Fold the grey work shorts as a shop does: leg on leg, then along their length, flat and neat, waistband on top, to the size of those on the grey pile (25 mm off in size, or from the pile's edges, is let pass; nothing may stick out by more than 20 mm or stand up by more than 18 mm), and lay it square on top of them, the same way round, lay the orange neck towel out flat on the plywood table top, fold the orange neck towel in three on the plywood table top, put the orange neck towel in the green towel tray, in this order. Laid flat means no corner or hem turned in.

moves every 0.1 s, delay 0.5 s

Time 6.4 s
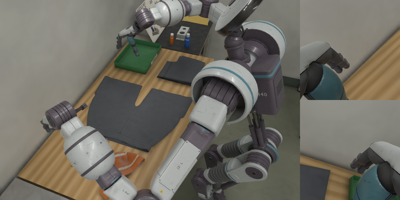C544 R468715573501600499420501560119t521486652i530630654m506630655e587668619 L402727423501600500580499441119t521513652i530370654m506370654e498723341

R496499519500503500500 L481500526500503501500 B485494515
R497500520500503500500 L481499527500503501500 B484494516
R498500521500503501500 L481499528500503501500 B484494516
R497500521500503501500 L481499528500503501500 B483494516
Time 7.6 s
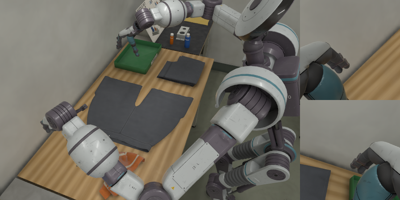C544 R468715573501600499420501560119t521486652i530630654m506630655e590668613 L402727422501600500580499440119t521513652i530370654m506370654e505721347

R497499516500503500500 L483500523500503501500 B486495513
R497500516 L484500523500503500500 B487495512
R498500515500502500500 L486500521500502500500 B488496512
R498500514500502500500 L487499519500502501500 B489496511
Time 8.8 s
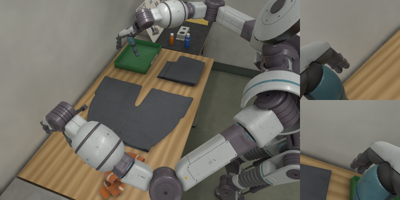C544 R467715572501600499420502560119t521486652i530630654m506630655e593668607 L403727421501600500581499441119t521513652i530370654m506370654e514718359

hold
hold
hold
hold
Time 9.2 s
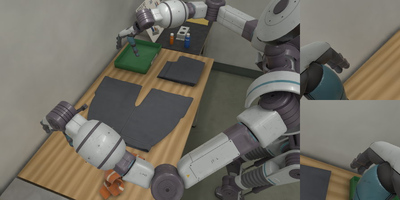C544 R468715572501600499420501560119t521486652i530630654m506630655e593667607 L403727421500600499581499441119t521513652i530370654m506370654e516717361

hold
R497504501500499500500t500503501i500497501m500497500 L502503505500499500500t500497501i500503501m500503500
R494508502t500506501i500494501m500493500 L503506510t500494501i500506501m500507500
R492512503500498500500t500509501i500491501m500491500 L504509514500498500500t500491501i500509501m500509500
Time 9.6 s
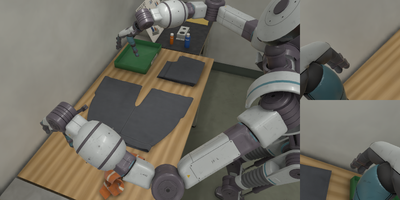C544 R467715572501600500420501560119t521486652i530630654m506630655e593667607 L403727421500600500581499441119t521513652i530370654m506370654e516717361

R491512504500498500500t500510500i500490500m500490500 L504509515500498500500t500490500i500510500m500510500
R490514504500497500500t500510500i500490500m500490500 L505510516500498500500t500490500i500510500m500510500
R489515504500497501500t500510500i500490500m500489500 L506510518500498500500t500490500i500510500m500511500
R488516504500497501500t500510500i500490500m500489500 L506512519500497500500t500490500i500510500m500511500
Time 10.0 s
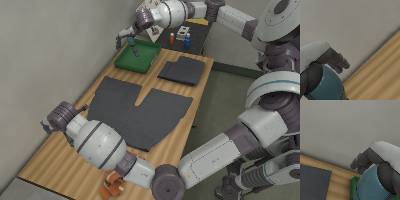C544 R466717572501600500419501559116t521490653i530626655m506627654e592668606 L404728423500600500581499442116t522510653i530374655m506373654e516718361

R487517505500497500500t500511500i500490500m500489500 L507513521500497500500t500489500i500510500m500511500
R487519505500497500500t500511500i500490500m500489500 L507513522500497500500t500489500i500510500m500511500
R486519505500497501500t500511500i500490500m500489500e494506496 L507513523500497500500t500498500i500501500m500501500
R486519506500497501500t500502500i500498500m500499500e495505496 L508515523500496500500t500487499i500508499m500504499
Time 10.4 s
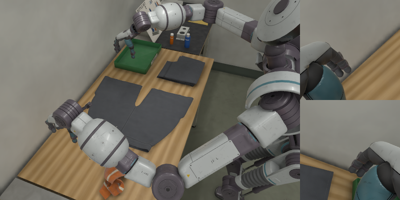C544 R462722574501600500417501556090t522503653i530612655m506614654e591671605 L406732429500600500583500444090t522497653i530388655m506387654e517721364

R486519506500496501500t501513499i500492499m500496499 L509515525500496500500t500499500i500502500m500503500
R485520506500496501500t500499500i500497500m500497500 L508515525501496500500t500498500i500503500m500505500
R485522506500496500500t500501500 L507515525500497500500t500492500i500506500
R485521506501497500500t500507499i500495499m500497500 L508515525500497500500t501480497i500513498m500505499
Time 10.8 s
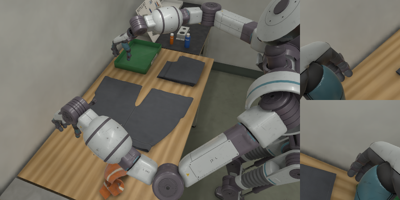C544 R457730576501600499415501552063t522516653i530599655m506599655e588674603 L408737438500600499585499448067t522486653i530399655m506399654e518725367

R485520506501497501500t500501500i500500499m500499500 L508515524500497500500t500499500i500501500m500501500
R485520505500496501500i500502500 L508515523500496500500t499509501i500494501m500499501
R486519505500496501500i500503501m500501500 L508514523500496500500i500492501m500498501
R487518506500497501500e493506493 L507513523500497500500
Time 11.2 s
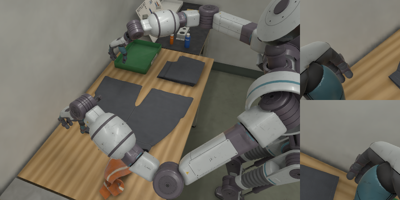C544 R451737578501600499412501548054t522521653i530594655m506596654e585677601 L411743447500600500588500452059t522482653i530402655m506402654e519728371

R488518505500497501500 L507513522500497500500
R488517505500497501500 L506512520500497501500
R488516505500497500500 L506511519500497501500
R489514504501498500500 L506511517500498500500
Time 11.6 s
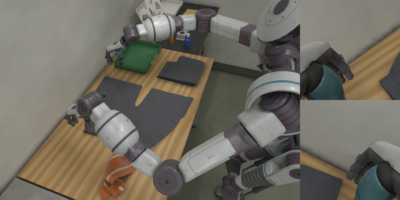C544 R445746581501600500410501543052t522522653i530595655m506594654e580682597 L415749458500600500591499458056t521480653i530403655m506403655e521734378

R490512504501498501500 L505510515500498500500
R492511503500498501500 L505509513501498500500
R494510502500498501500 L504507512
R496505502 L502503507500499500500
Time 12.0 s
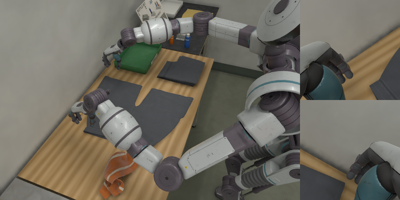C544 R440753583501600499408501539053t522521653i530595655m506595654e577685593 L418754466500600500592500461058t521481654i530402655m506403655e522737383

R499502501
L500499500
hold
R499501500 L500501500
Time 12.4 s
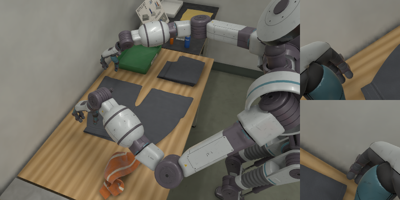C544 R436757584500600500407500536053t522521653i530595655m506595654e574687591 L419758471500600500593500464058t521481654i530402655m506403655e522739386

R495504502 L498505502
R491509503 L496510505
R488513503 L494515507
R486517504 L494517508
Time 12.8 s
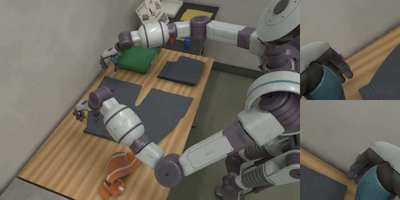C544 R436758584500600500407500536053t522521653i530595655m506595654e574688590 L420758473500600500593500464058t521481654i530402655m506403655e523739388

R486519505 L494519507
R488521504e484507483 L495521507
R490522503 L495522506
R492522503 L497522505
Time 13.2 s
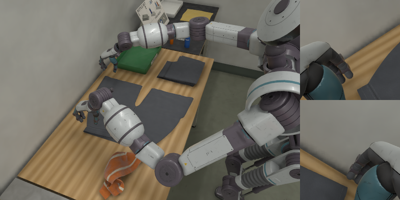C544 R433761585500600500407500536053t522521653i530595655m506595654e571689587 L418762474500600500593500464058t521481654i530402655m506403655e523740389

R494522501 L498521503
R496521502 L499520502e503503500
R498518501 L499517501
R500515501 L499514500
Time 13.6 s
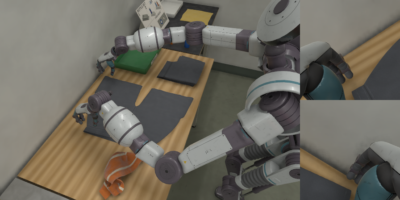C544 R428769587500600500407500536053t522521653i530595655m506595654e565693580 L416770477500600500593500464058t521481654i530402655m506403655e523741393

R500509500
R500504500 L501503501
hold
hold
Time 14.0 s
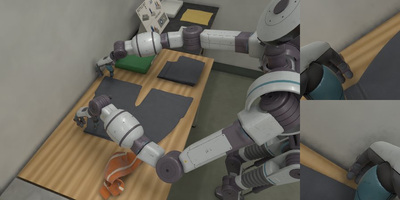C544 R426778588500600500407500536053t522521653i530595655m506595654e562697575 L415778478500600500593500464058t521481654i530402655m506403655e525742394

hold
R500502500 L499502500
R500504500 L499504500
L500503500
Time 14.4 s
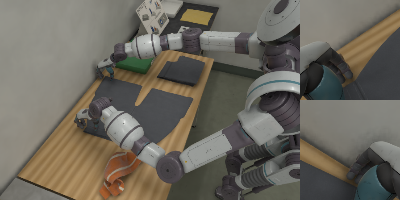C544 R426780588500600500407500536053t522521653i530595655m506595654e562698574 L415780478500600500593500464058t521481654i530402655m506403655e525743394

hold
hold
hold
R500502500 L500502500
R500503500 L500503500
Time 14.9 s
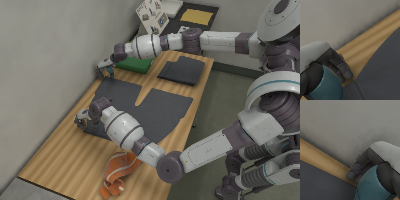C544 R426781588500600500407500536053t522521653i530595655m506595654e562699573 L415781478500600500593500464058t521481654i530402655m506403655e525743394

hold
hold
R500500500 L500500500
hold
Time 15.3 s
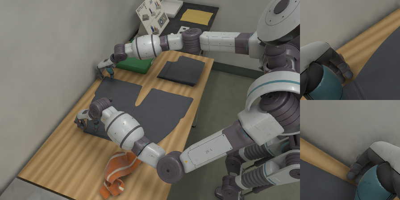C544 R426781588499600500407499536053t522521653i530595655m506595654e562699573 L415781478500600500593500464058t521481654i530402655m506403655e525743394

hold
R500502500 L500502500
R500503500 L500503500
hold
Lt501500500
Rt500499500
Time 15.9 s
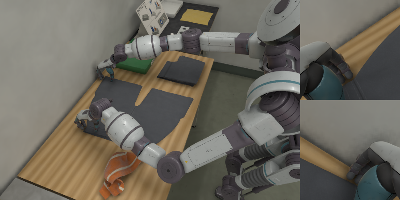C544 R426782588500600500407500536053t522521653i530595655m506595654e562699573 L415782478500600500593500464058t521481654i530402655m506403655e526744394

hold
R499502500500500500500t500502500i500497500m500499500 Lt501497500i500502500m500502500
Rt500505500i500494500m500495500 Lt500493500i500506500m500506500
Rt500509500i500491500m500492500 Lt500490500i500509500m500509500
Rt500511500i500490500m500490500 Lt500489500i500510500m500510500
Rt500511500i500494500m500490500 Lt500489500i500510500m500510500
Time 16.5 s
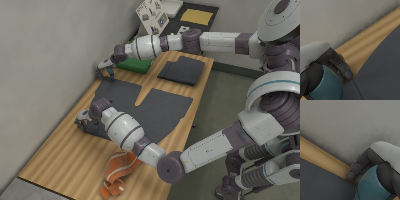C544 R426782588500600500407500536053t522521653i530595655m506595654e561699573 L416782478500600500593500464058t521481653i530402655m506403655e526744394

Rt500503500i500495500m500495500 Lt500495500i500506500m500506500
Rt500504500m500496500 Lt500495500i500505500m500505500
Rt500504500 Lt500494498i500505499m500503499
Rt501511498i500492498m500496499 Lt501481495i500512497m500506498
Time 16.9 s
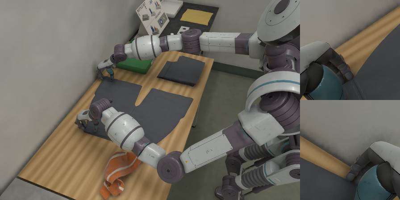C544 R426782587500600500407500536041t522526653i530587655m506589654e561699572 L416783478500600500593500464045t521475654i530410655m506410655e526744394

Rt502522494i500485496m500493498 Lt502474492i500516495m500509497
Rt501521494i500486496m500493498 Lt501483495i500510497m500506498
Rt500509497i500494498m500496499 Lt500496499i500503499
Rt499498501i500500501m500499500 Lt499501501i500500501m500500501
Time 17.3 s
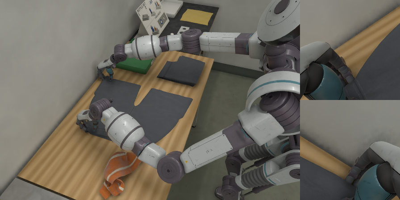C544 R426782587500600500407500536029t522531653i530581655m506581654e561699572 L416783478500600500593500464030t522469654i530418655m506419655e526744394

Rt499496502i500502501 Lt499503501i500499501m500499501
R500500500t499495502i500502501m500501501 Lt499504502i500499501
R500500500t499495502i500502501m500500501 Lt499504502i500499501m500500501
Lt499504502i500499501
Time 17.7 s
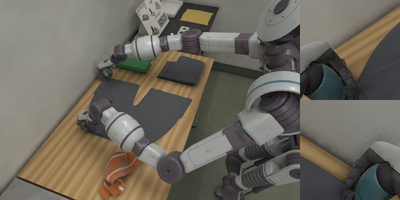C544 R426783588500600500407500536003t523548649i530568652m506575653e561700572 L416783478500600500593500464004t523452650i530429652m506426652e526744394

Rt499496501i500501501
L500501500m500501500
hold
Rt500499500i500499500m500499500 Lt500499500i500502500m500502500
Rt501509498i500493498m500496499 Lt501489497i500508498m500505499
Rt502521493i500486494m500492497 Lt502477492i500515495m500509497
Rt503529488i499481492m500490496 Lt504470487i499520491m501511495
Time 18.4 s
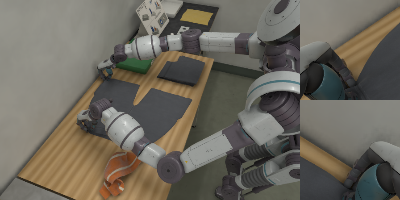C544 R426782588500600500407500536010t522543652i530571654m506574654e561699572 L415783478500600500593500464012t522458653i530427654m506425654e526744394

Rm500492497 Lt503472488i499519492m501510496
Rt503525489
Ri500481492m501495498 Li500520492
Rt503526489 Lt503471488m500509496
Rt504526489i501480492m500495498 Lt504471487i500521491m500510496
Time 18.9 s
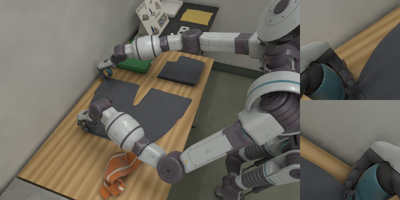C544 R426782588500600500407500536000t523549650i530567653m506567651e561700572 L416783478500600500593500464001t522452651i530431653m506431653e526744394

Rm500494498 Li501522491
Rt504527488i502479491 Lt504470487
Ri502478491m501494498
Rt505528488m501494497 Li494521491m500509496
Rm500493497 Lt501470487
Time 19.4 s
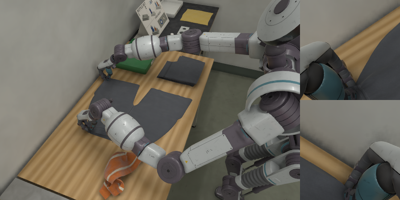C544 R426782587500600500407500536000t521550650i527568653m506565651e561699572 L416783478500600500593500464000t522452652i528430654m506431653e526744394

Rt504527488i493483492 Lm501508496
Rt503528488i491485493m500492497 Li495523490
Lt503469486m501509496
Ri491484492
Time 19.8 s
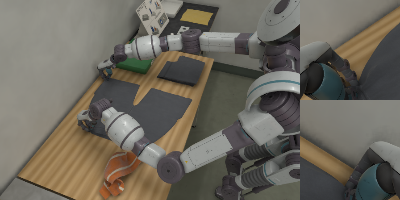C544 R426782588500600500407500536000t522550651i533565654m506564652e561699572 L415783478500600500593500464000t524450652i536432654m506435653e526744394

Rt504528487i494480491m501492496 Li497524489
Ri497478490 Li497525489
hold
R501498500m501491496 L500499499
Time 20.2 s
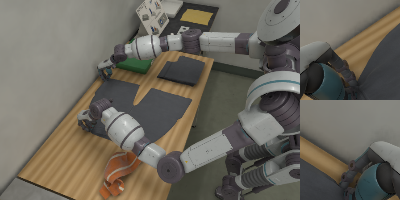C544 R426782588500600500407500536000t523551651i538562653m506563652e561699573 L416783478500600500593500464000t523450652i533431655m506435653e526744394

R502494499 L501495499
R503489499 L503492499m501509496
R504486499t505529487i497478490 L504489499t503468485
R505484498 L504487498
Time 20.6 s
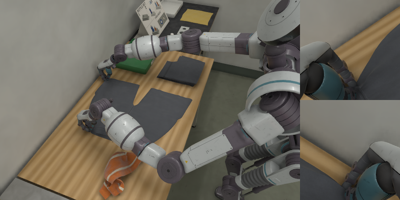C544 R426782588500600500407500536000t520552651i532564654m505564653e561699572 L416783478500600500593500464000t522450652i532431655m505435653e526744394

R505485498m501491496e506490512 L504486498
R505485498t505530486i497477489 L504487498m502509495
R504485498m501490495 L503488499
R504487499 L502489499
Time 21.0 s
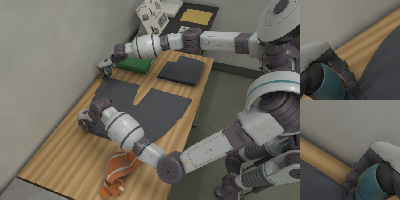C544 R426780587500600500407500536000t520552651i531564654m505563653e563698575 L416781478500600500593500464000t523451652i533432655m505436653e526744393

R503490499 L502491499
R502494499 L502495499
hold
hold
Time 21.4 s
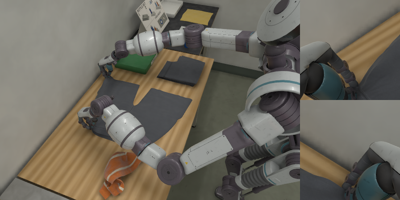C544 R428774586500600500407500536000t520551652i531564654m505563653e566695580 L418776477500600500593500464000t523451652i533432655m505436653e525743392

hold
hold
R504495498 L502497499
R509489497 L505494498
